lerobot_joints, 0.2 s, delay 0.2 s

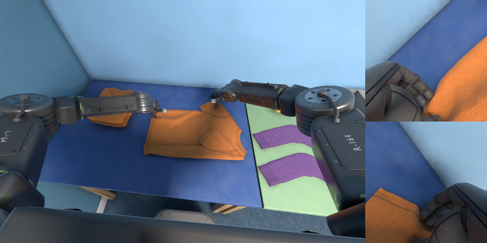R joints 81 20 -119 57 73 -25 40, 670 -119 794, 0 0 -100, 95 31 0, 27, tips 13 19 105, 18 59 105, 3 59 105, -10 59 102, -23 60 92. L joints 72 39 -103 90 35 -52 79, 583 175 793, 0 0 -100, -100 -4 0, 21, tips 12 -21 104, 18 -55 105, 3 -55 105, -10 -57 102, -23 -58 92. Torso joints 721. Base. Head 5 54. Camera 125 6 1381, 58 5 -81, 8 -100 0
{"right_j1.pos": 80.7, "right_j2.pos": 19.5, "right_j3.pos": -118.8, "right_j4.pos": 57.2, "right_j5.pos": 73.4, "right_j6.pos": -25.4, "right_j7.pos": 39.8, "right_grip.pos": 34, "right_thumb_x.pos": 12.7, "right_thumb_y.pos": 19.3, "right_thumb_z.pos": 104.6, "right_index_x.pos": 17.6, "right_index_y.pos": 59.4, "right_index_z.pos": 105.1, "right_middle_x.pos": 3.3, "right_middle_y.pos": 58.7, "right_middle_z.pos": 105.1, "right_ring_x.pos": -10.5, "right_ring_y.pos": 58.6, "right_ring_z.pos": 102.1, "right_little_x.pos": -23.4, "right_little_y.pos": 59.6, "right_little_z.pos": 91.6, "left_j1.pos": 72.3, "left_j2.pos": 39.4, "left_j3.pos": -103.3, "left_j4.pos": 89.8, "left_j5.pos": 34.8, "left_j6.pos": -51.6, "left_j7.pos": 79.3, "left_grip.pos": 26, "left_thumb_x.pos": 12.1, "left_thumb_y.pos": -21.3, "left_thumb_z.pos": 104.4, "left_index_x.pos": 17.6, "left_index_y.pos": -55.2, "left_index_z.pos": 105.4, "left_middle_x.pos": 3.4, "left_middle_y.pos": -55.1, "left_middle_z.pos": 104.8, "left_ring_x.pos": -10.5, "left_ring_y.pos": -56.9, "left_ring_z.pos": 101.8, "left_little_x.pos": -23.1, "left_little_y.pos": -58.1, "left_little_z.pos": 92.2, "t1.pos": 720.6, "forward.pos": 0.0, "left.pos": 0.0, "turn_left.pos": 0.0, "pan.pos": 4.6, "tilt.pos": 54.4}

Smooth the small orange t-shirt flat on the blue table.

{"right_j1.pos": 81.1, "right_j2.pos": 20.8, "right_j3.pos": -119.2, "right_j4.pos": 59.7, "right_j5.pos": 70.6, "right_j6.pos": -25.6, "right_j7.pos": 42.8, "right_grip.pos": 16, "right_thumb_x.pos": 12.7, "right_thumb_y.pos": 26.9, "right_thumb_z.pos": 104.7, "right_index_x.pos": 17.6, "right_index_y.pos": 51.7, "right_index_z.pos": 105.2, "right_middle_x.pos": 3.3, "right_middle_y.pos": 50.6, "right_middle_z.pos": 105.1, "right_ring_x.pos": -10.5, "right_ring_y.pos": 50.2, "right_ring_z.pos": 102.1, "right_little_x.pos": -23.5, "right_little_y.pos": 51.1, "right_little_z.pos": 91.6, "left_j1.pos": 71.9, "left_j2.pos": 39.8, "left_j3.pos": -103.3, "left_j4.pos": 90.7, "left_j5.pos": 34.2, "left_j6.pos": -52.0, "left_j7.pos": 79.9, "left_grip.pos": 10, "left_thumb_x.pos": 12.3, "left_thumb_y.pos": -27.9, "left_thumb_z.pos": 104.6, "left_index_x.pos": 17.6, "left_index_y.pos": -46.2, "left_index_z.pos": 105.6, "left_middle_x.pos": 3.4, "left_middle_y.pos": -48.6, "left_middle_z.pos": 105.8, "left_ring_x.pos": -10.4, "left_ring_y.pos": -50.3, "left_ring_z.pos": 101.8, "left_little_x.pos": -23.2, "left_little_y.pos": -48.4, "left_little_z.pos": 92.2, "t1.pos": 720.3, "forward.pos": 0.1, "left.pos": 0.1, "turn_left.pos": 0.0, "pan.pos": 4.6, "tilt.pos": 54.3}
